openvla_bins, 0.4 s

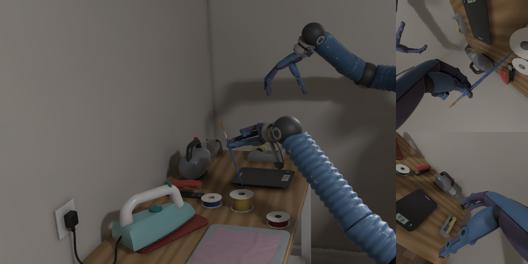R 342 -155 1795, 7 96 27, -95 -2 33, 116, tips 15 -27 139, 23 111 142, 6 111 142, -11 111 137. L 112 40 1528, -88 25 41, -36 22 -91, 5, tips 14 -29 144, 23 -49 142, 7 -48 142, -9 -35 59. Camera 684, -7 -96 -27

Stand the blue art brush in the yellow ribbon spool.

128 128 128 128 128 128 255 128 128 128 128 128 128 128 128 128 128 128 128 137 132 121 134 123 147 0 128 128 128 128 128 128 128 128 128 128 128 128
